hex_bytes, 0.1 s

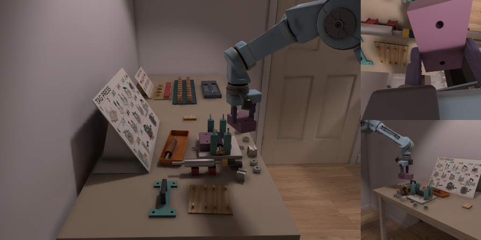R 167 355 791, -1 100 2, 95 0 32, 53. Base. Camera 529, -1 41 91, 100 3 0

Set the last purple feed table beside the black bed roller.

9028107ED7FA7FA8BE647800800800
